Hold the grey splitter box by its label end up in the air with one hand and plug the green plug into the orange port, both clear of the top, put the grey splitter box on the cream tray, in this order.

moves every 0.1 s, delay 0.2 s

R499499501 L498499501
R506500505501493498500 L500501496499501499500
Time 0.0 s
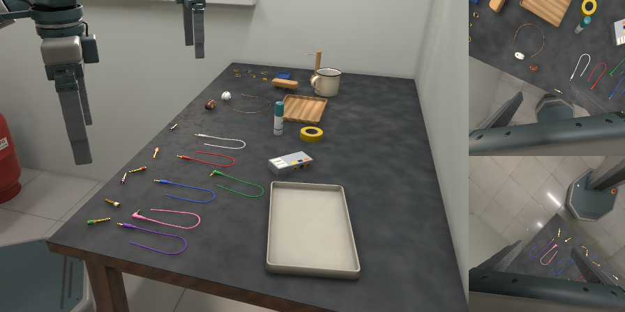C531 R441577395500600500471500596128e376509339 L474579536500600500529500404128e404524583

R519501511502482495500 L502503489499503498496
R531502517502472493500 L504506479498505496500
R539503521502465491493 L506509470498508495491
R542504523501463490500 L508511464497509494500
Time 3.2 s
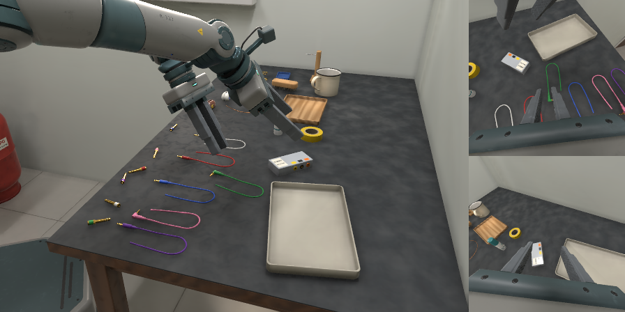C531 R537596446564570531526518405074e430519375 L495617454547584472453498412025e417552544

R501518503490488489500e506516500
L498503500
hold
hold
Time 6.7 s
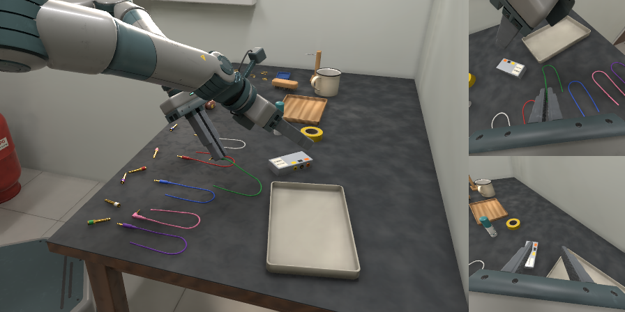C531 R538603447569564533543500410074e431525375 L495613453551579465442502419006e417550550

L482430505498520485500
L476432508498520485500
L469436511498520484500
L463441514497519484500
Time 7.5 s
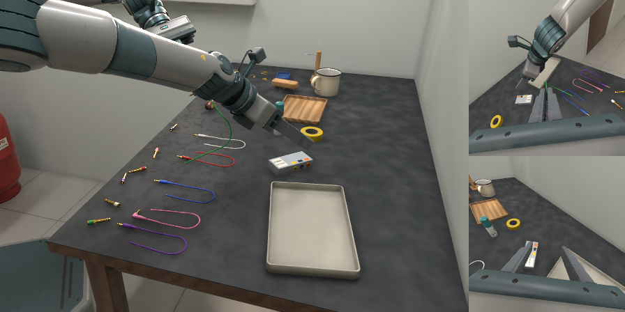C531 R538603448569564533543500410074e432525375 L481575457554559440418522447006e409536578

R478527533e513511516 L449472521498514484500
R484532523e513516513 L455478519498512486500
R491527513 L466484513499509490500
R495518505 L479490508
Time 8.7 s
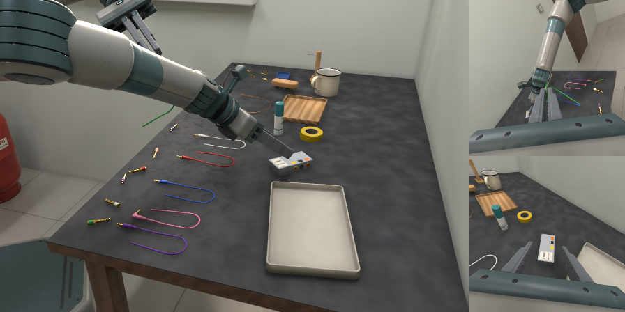C531 R530615460569564533543500410074e436531379 L459561467553544427416543465006e400535597

hold
hold
hold
hold
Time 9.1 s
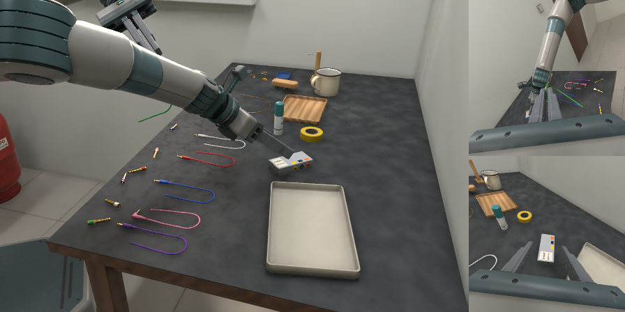C531 R530615459569564533543500410074e436531379 L459561467553544427416543465006e400535597

hold
hold
hold
hold
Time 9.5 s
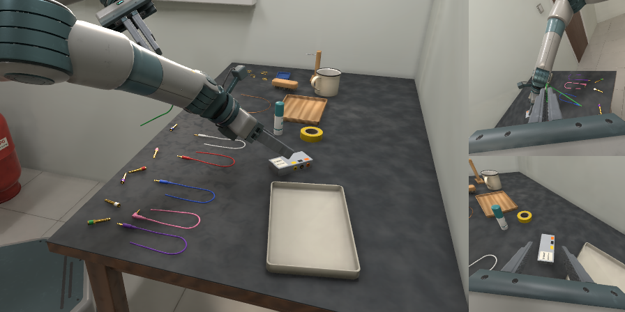C531 R530615459569564533543500410074e436531379 L459561467553544427416543465006e400535597

hold
hold
hold
R499500500500500500496
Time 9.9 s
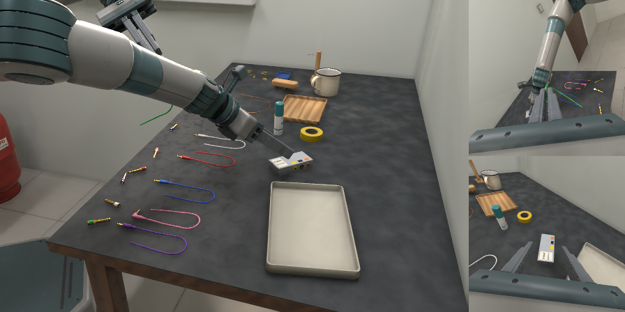C531 R530615459569564533543500410074e436531379 L459561467553544427416543465006e400535597

R499509500500499500500e504503506
R500519499500499500494e507502512
R500528499e510501519
R500531500501499500500e511497524
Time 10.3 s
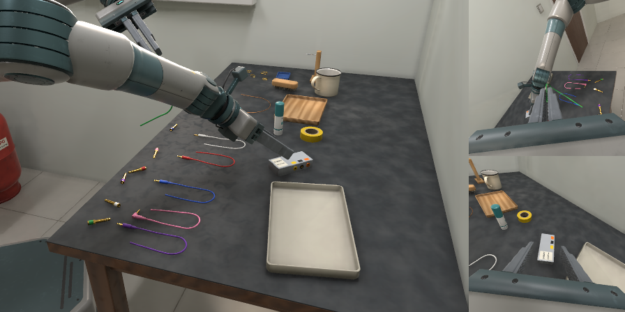C531 R530618459569564533544500410064e437531380 L459561467553544427416543465006e400535597

R499528501e511498524
R498521500e509498521
R498513500
R498506500499500500497 L498499500
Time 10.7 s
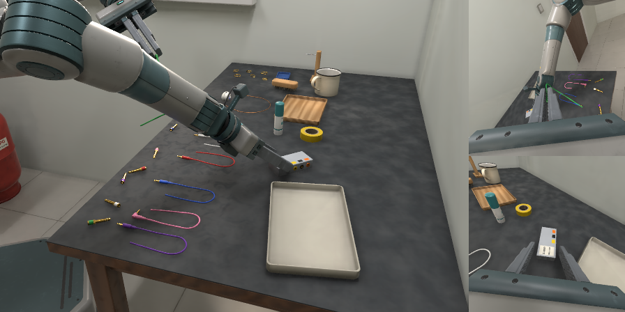C531 R531627459569564534544501410064e439530386 L459561467553544427416543465006e400535597

hold
R499499501499500500497
R499499500500500500500
hold
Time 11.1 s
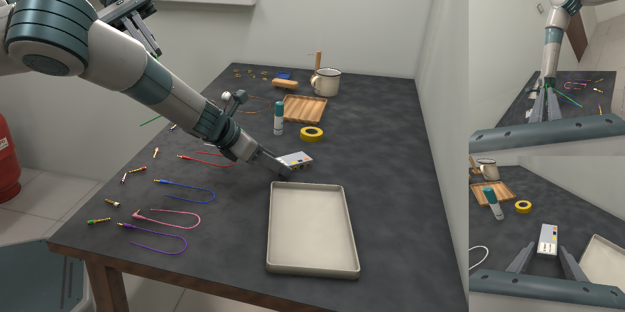C531 R531628459569564534544500410064e440530388 L459561467553544427416543465006e400536597

R499499500500500500460
R499498501500500500460
R499498501500500500490
R499496501500500500490
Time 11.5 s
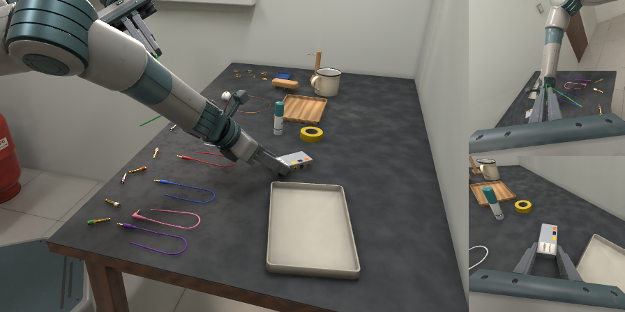C531 R531628459568564534544500410047e440530388 L459561467553544427416543465006e400536597

R499483501500499500490
R498468501500497500500
R495456501499491499500
R491453501498484499500
R486455499497478499500
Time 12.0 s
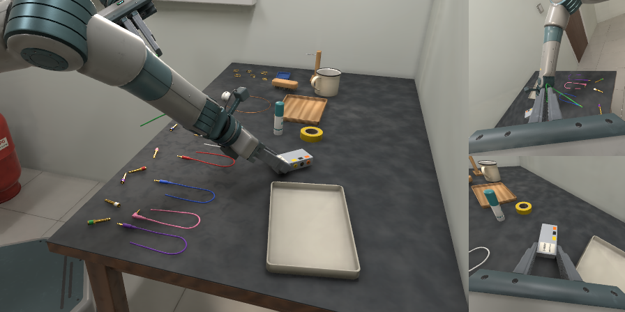C531 R531624459568564535546501411047e438524388 L459561466553544427416542465006e400536597

R481458497497475499500
R475461495498474498500
R471463493499473497500
R467466492500473496500
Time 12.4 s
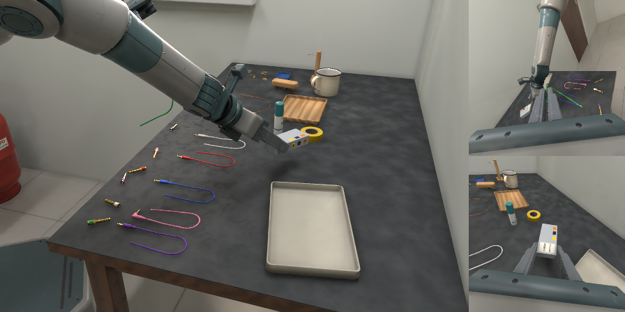C531 R527610459559565548564498423047e432513385 L459561467553544427416543465006e400536597

R465468490500473496500
R462471490501474495500
R461472489501474495500e480502470
R460474488502474494500e481506469
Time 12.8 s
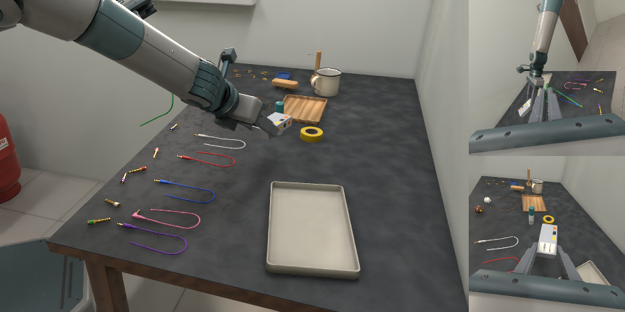C531 R518600456546563563583494444047e425510375 L459561466553544427416543465006e400536597

R459475488503474493500e482509470
R459476488504474493500
R458477488505474492500
R458477487506474492500
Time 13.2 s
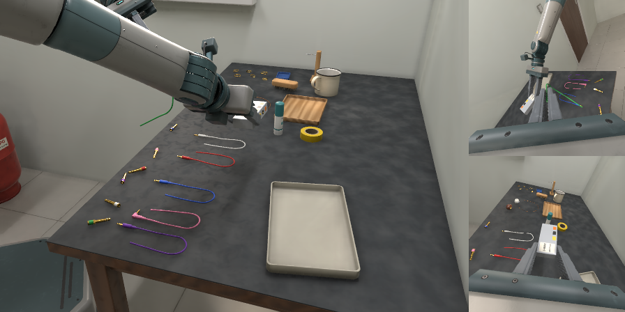C531 R506593453531559574594490468047e418512365 L459561467553544427416543465006e400536597

R457478486506475491500
R456479486507475491500
R456479486508476491500 L500498500e500497499
R456480486509476491500 L508495497e500486494
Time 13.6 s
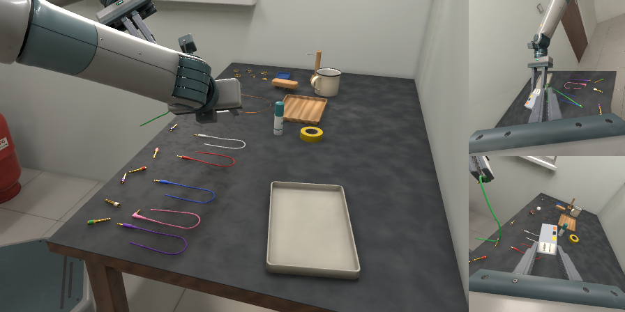C531 R493586448515553584598482494047e412517356 L459561467553544427416543465006e400536597

R456480485510477490500 L518491492e501473485
R456480484511477490500 L529487485e501458475
R456480484511477490500 L535486479e502451464
R458480484512478490500 L529491473e504457460
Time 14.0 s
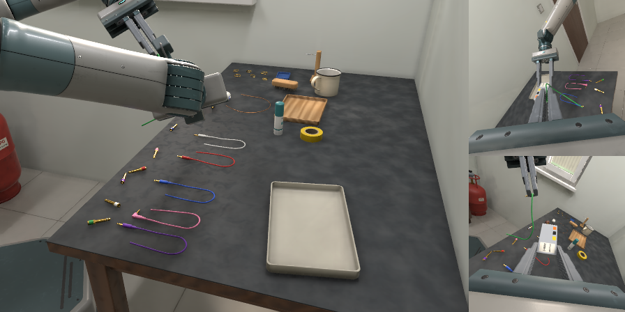C531 R480581444498544590595472516047e407524348 L462560465552544427416542465006e400529594

R462481486511481491500 L517499471e507471461
R472486490509487493500 L503507473e508486470
R483491495505492496500 L494511479e509501480
L492509486e507505488
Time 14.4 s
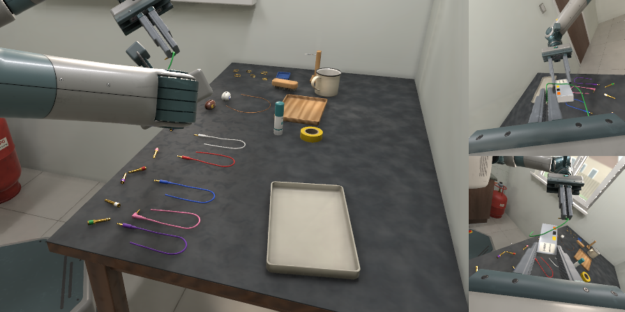C531 R468575439482535592586460532047e404530343 L471558457552544427416542466006e402518583

Le504505494
hold
L497499500
hold
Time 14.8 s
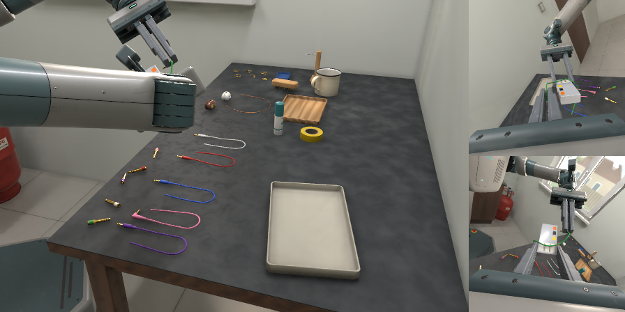C531 R466574438478532592583457535047e404531343 L470561452553544427416542465006e403519580

hold
hold
hold
R498499501 L498500501
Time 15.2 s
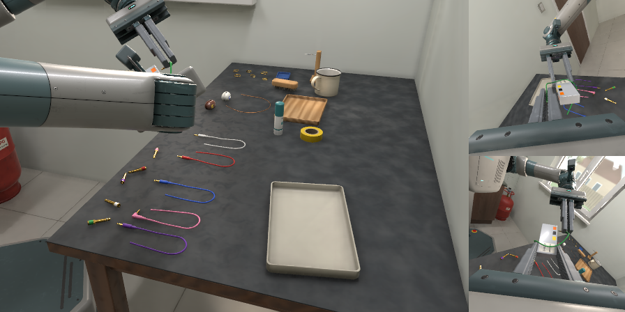C531 R466574438478532592583457535047e404531343 L469561452553544427416543465006e403519580

R498499502
hold
hold
hold
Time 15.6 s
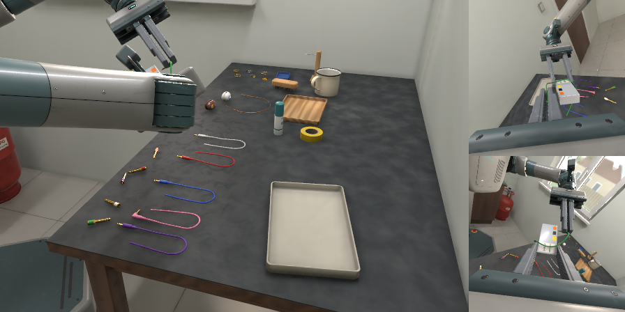C531 R466574438478532592583457535047e404531343 L469561452553544427416543465006e403519580

hold
hold
hold
L498499499500500499500
L499499498500500498500
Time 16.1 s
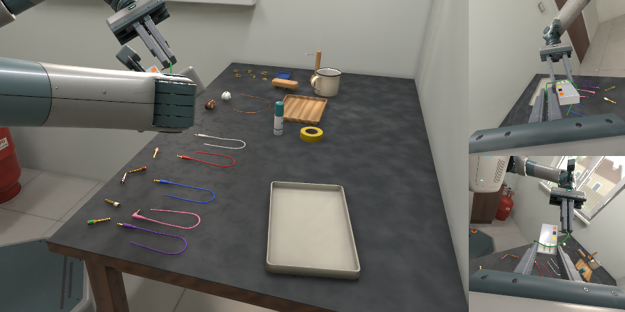C531 R466574438478532592583457535047e404531343 L469561452553544427416543465006e403519580

L498500497
L497500498
L496500498
L495501499
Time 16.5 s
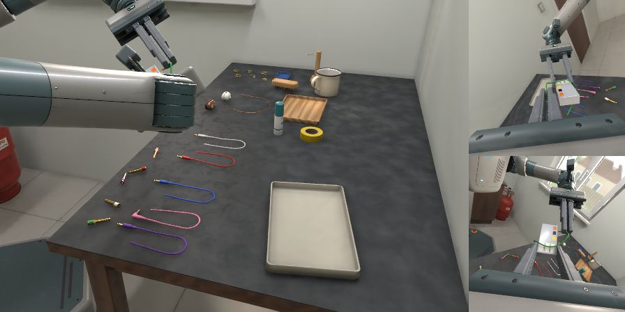C531 R466574438478532592583457535047e404531343 L469561452553543427417544465006e404521580

L495501499
L494502499
L493502499
L492502499
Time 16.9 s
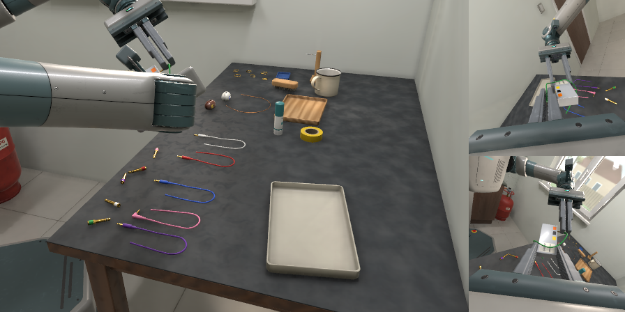C531 R466574438478532592583457535047e404531343 L468562451553543427417544465006e404522580

L491502498
L492502498499500501500
L491503498499499501500
L491503498
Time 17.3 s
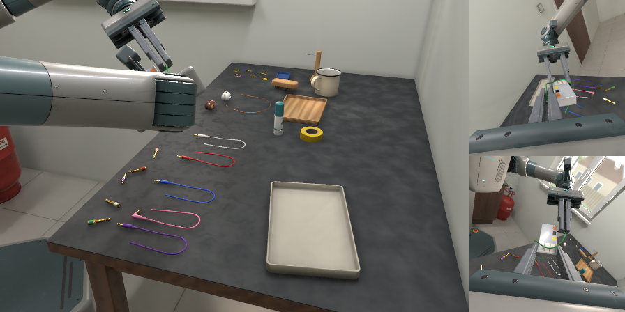C531 R465574438477533592583457536047e404531344 L467563451554543427417544465006e405523580

hold
hold
hold
hold
